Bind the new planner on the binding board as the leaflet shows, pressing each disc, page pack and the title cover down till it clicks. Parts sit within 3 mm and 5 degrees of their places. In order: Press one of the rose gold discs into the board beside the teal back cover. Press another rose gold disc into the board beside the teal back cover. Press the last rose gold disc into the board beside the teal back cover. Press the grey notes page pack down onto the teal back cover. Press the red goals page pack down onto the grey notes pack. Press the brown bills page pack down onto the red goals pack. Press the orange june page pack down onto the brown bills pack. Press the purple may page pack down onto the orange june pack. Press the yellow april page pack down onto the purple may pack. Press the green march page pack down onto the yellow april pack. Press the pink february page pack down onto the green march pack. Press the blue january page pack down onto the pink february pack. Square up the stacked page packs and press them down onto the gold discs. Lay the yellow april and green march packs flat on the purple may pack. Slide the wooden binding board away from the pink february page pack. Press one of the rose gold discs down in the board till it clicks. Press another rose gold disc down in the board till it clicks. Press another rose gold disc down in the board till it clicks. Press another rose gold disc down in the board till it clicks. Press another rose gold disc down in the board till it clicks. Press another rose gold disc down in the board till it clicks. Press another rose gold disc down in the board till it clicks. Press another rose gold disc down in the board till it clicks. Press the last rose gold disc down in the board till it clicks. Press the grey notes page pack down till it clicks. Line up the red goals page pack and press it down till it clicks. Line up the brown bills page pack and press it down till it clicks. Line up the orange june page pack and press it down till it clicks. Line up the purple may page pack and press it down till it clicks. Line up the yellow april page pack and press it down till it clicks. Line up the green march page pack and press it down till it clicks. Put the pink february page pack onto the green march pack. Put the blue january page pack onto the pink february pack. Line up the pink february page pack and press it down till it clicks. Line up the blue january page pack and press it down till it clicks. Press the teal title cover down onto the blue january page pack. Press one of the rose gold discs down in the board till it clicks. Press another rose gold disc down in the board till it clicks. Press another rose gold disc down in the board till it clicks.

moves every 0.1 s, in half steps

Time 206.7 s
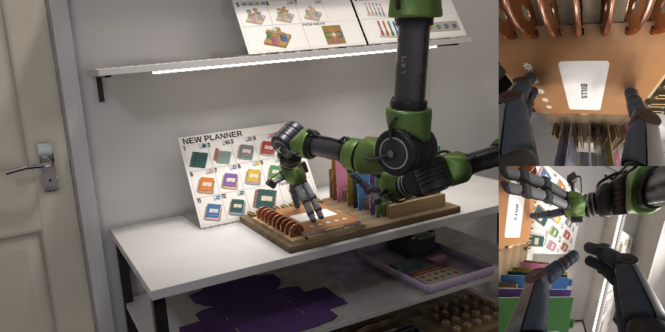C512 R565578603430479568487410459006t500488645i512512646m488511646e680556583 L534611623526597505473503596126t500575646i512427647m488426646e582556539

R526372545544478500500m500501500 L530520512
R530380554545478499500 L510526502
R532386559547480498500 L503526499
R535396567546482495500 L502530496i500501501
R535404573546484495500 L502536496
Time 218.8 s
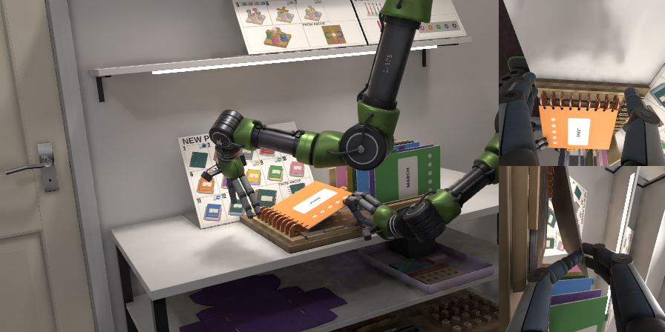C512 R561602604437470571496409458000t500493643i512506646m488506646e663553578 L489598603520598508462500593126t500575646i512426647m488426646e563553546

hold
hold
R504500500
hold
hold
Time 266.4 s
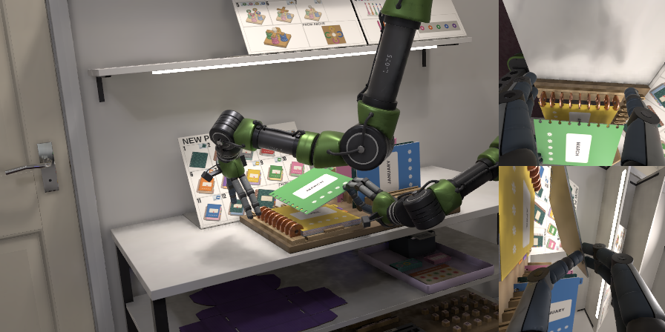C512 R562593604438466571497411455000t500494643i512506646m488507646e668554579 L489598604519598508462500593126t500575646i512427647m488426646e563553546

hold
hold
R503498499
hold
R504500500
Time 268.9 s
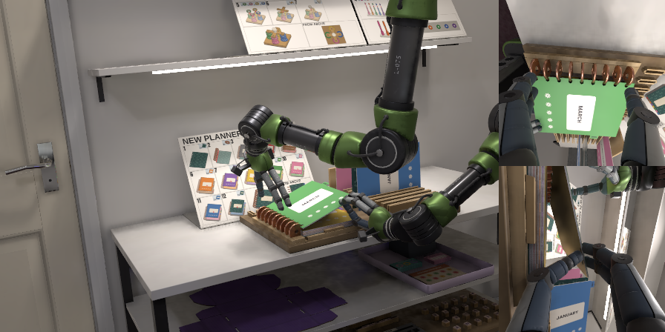C512 R558602603437467570499410457000t500493643i512506646m488507646e659552576 L510597613524597509460501592126t500575646i512427647m488426646e574555543

R503502499492504494500 L561500526
R503504499486504491500 L563510527501500498500
R504506500479506493500 L556518526
R504508500475506493500 L546522519
R504508500472508494500 L530524512
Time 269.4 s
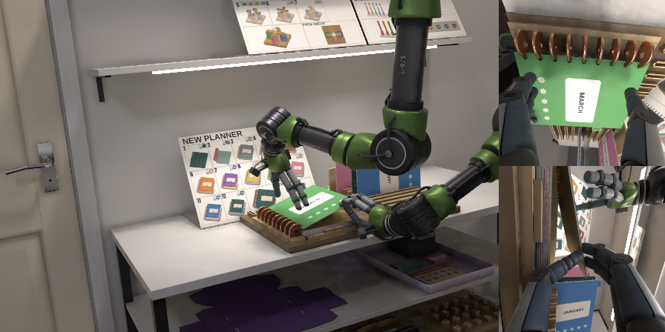C512 R559604603438480576493405469000t500493643i512506646m488506646e661553577 L521600618524597509460501592126t500575646i512427647m488426646e579556541

R504510500472508494500 L519526507
R504510500470506493500 L510528502
R504510500472506494500 L506528501
R503506499479504497500 L503528499
R503502499 L503528499
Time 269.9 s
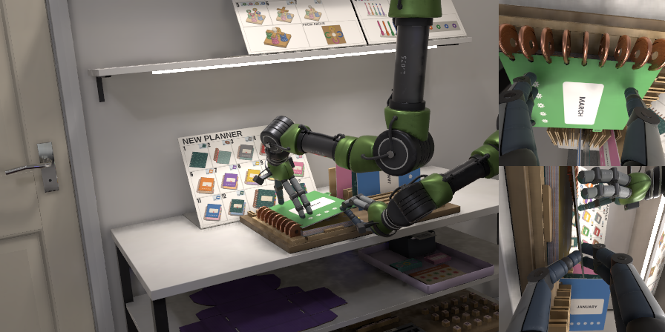C512 R559607603441497581488401488000t500493644i512506646m488505645e664554578 L523606619525596509460501592126t500575646i512427647m488426646e581556540

L501524498
L501518498
L501510498
R503498499500500500500 L503506499
hold
hold
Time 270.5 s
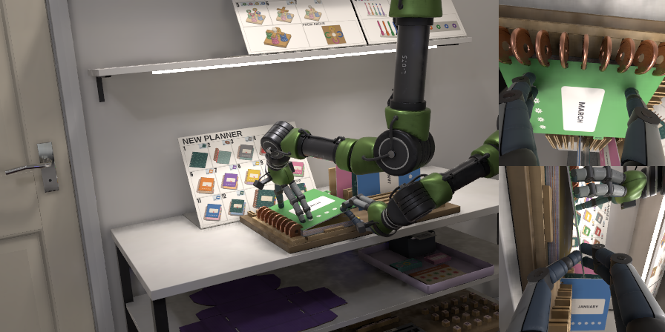C512 R559607603441498581488401489000t500492644i512505646m488505645e665554578 L523609619524596510460501592126t500575646i512425646m488426646e581556540

Rt500519491i500483491m500482490
Rt500507497i500494497m500494497
Rt500499500i500501500m500501500
Rt500498500i500502500m500502500
Rt500498500i500502500m500502500
Rt500499499i500502500m500502500 Lt500499500
Li500501501
Rt500501499
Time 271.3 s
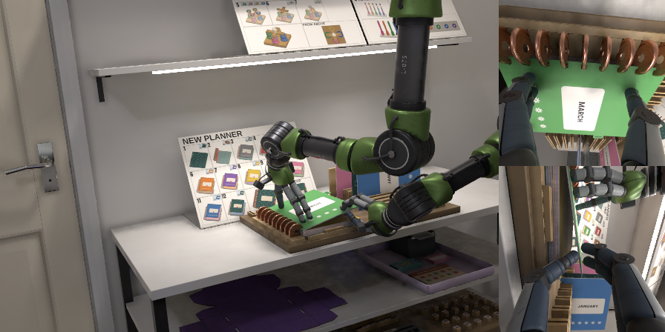C512 R559607603441498581488401489004t500487645i512508646m488509646e665554578 L523609619524597510460501592126t500575645i512425646m488426646e581556540

Lt500499500
R505500494 Li500502501
R508500488t500502500
R512502479
R514502474t500503499
R519500463
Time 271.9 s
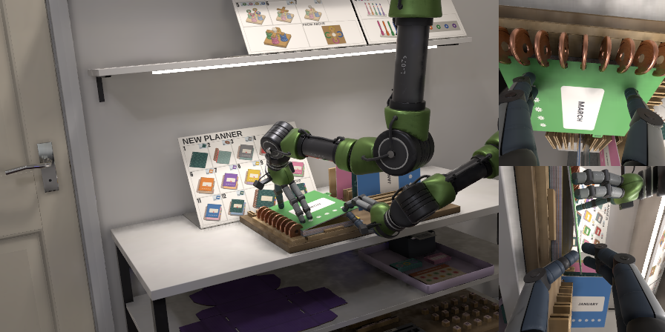C512 R561607600441498581488401489004t500487645i512508646m488509646e665554578 L523609619524597509461501592126t500575645i512425647m488426646e581556540

R521490459503498499500t500504499
R519454478512494497500t500503499i500501500 L503492499i500502500
R514412504522488495500t500500501i500503500m500502500 L506484501500502500500t500501500
R514382526532484497500t500498501 L528484511500510500500
R515370534538480500500t500497501m500502501 L553492524498518499500i500499499
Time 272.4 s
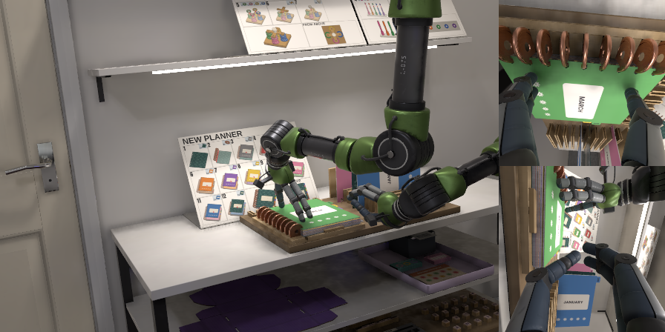C512 R563596597437492577487403479003t500489645i512510646m488510646e673555580 L524608619525596509462501592126t500575645i512428647m488426646e581556540

R519372535540478503500m500502501 L572500531498524499500
R521374536542476504500i500501501 L573504533498524499500
R524380538543478502500 L554512522500518500500i500499500
R527384541545478503500i500501500 L530520512
R530390545545480503500 L510526502
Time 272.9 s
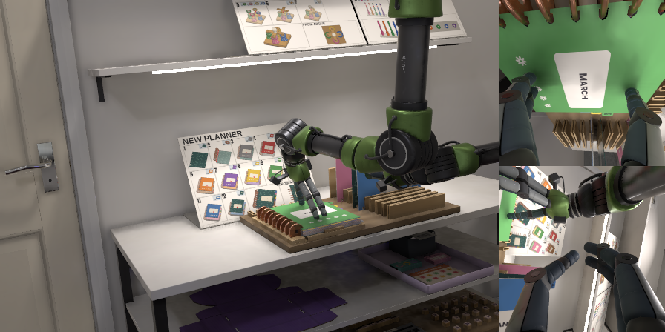C512 R567569605425471560493414450007t500487645i512512647m488512647e690556586 L536610624526597504476503597126t500576645i512426646m488426646e582556539

R532396550546480501500 L503526499
R533404557545480499500 L502530496
R536412565545482494500 L502536496
R539422573545484492500 Li500503502
R542430581544486490500
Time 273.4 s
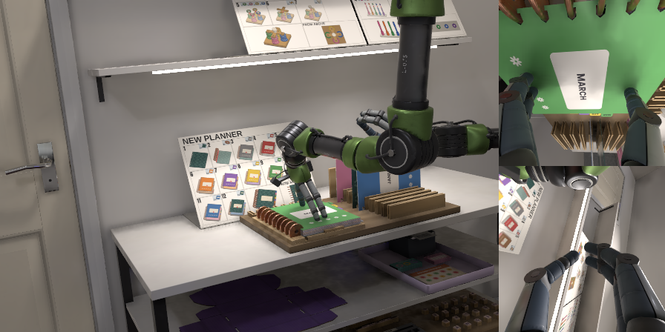C512 R575548617417457536501435424007t500487645i512512646m488512647e706553584 L536610625525597505475501597126t500574646i512423645m488426646e581556540

R545438589543486489500 L503520493t500501500i500505503
R550446598542486486500 L502508492i500506503
R559456606542488484500 L503504495
R568464611542488484500 L502502496i500505502
R577474610541488483500 L505502498i500505502
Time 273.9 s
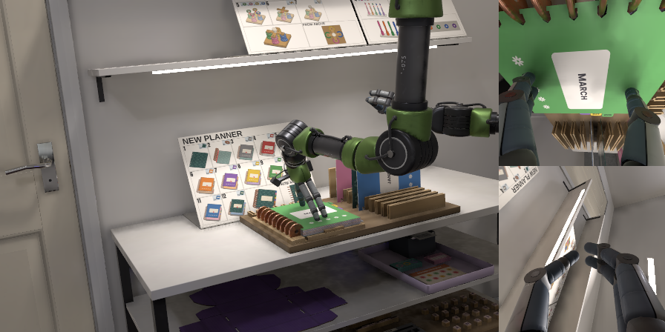C512 R586537637410458513504462408007t500487645i512512646m488512647e710551568 L536610625526597504476502597126t500576645i512425647m488426646e582556540

R581484610539486483500 L509502500
R587498608536486479500 L513502501
R589512607535484476500 L512500503t500499500
R588530605531482475500 L501484498
R588544600529480471500 L484464491t500498500
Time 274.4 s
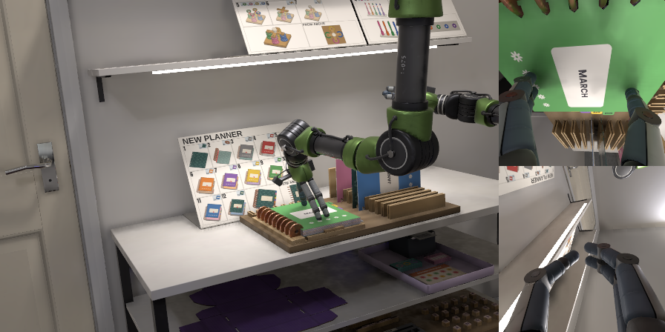C512 R604538660404473493511486402007t500487645i512512646m488512647e692554566 L537610625526597504476503597126t500576645i512427647m488426646e582556539

R584554596524480471500 L454442476i500503500
R579562591520480470500 L426430464t500500501i500498499
R572570588517478468500 L401438452499498502500t500501500
R565576589515476467500 L388456446499494502500i500496499
R554584589512474468500 L379478442500490504500
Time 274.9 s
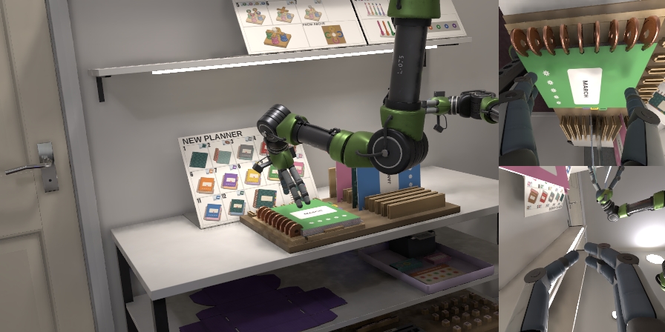C512 R620552680403496475525497403007t500487645i512512646m488512647e684556590 L522598618525597505475502597126t500575646i512427647m488426646e577555543

R544590586512474470500 L375494440500486504500
R527600581510474474500 L374502440499484506500
R513608572511474476500 L377506441499484506500
R493616558509478480500 L395506450499486506500
R481614542509480484500 L419504461499490506500
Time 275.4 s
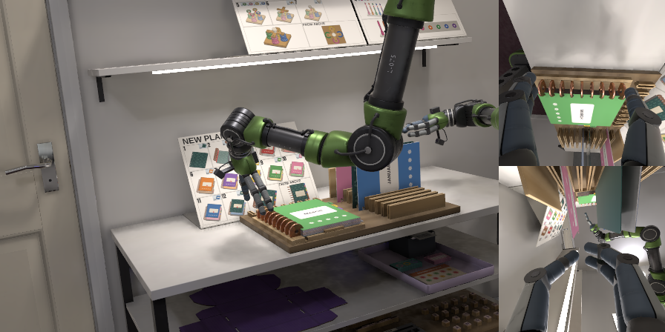C512 R626574697411516458543498410007t500487645i512512646m488512647e684549619 L496598606522597507464501593126t500575645i512426647m488426646e566553546

R481582522 L454502476500494504500
R490542508 L479500488
R498514499
L502498496
hold
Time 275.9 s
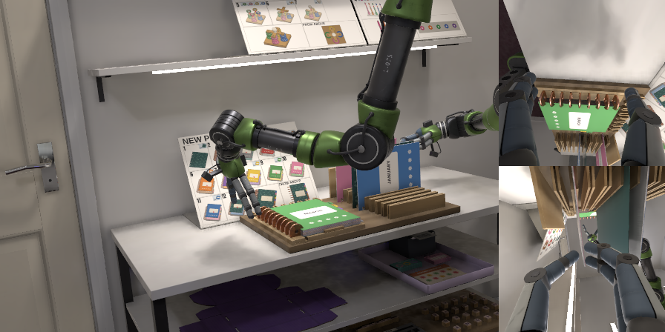C512 R624585699414520453547499412007t500487645i512512646m488512647e683545628 L489598604520598508462500592126t500575645i512426647m488426646e563553546

R501498498
hold
hold
L500500500
hold
hold
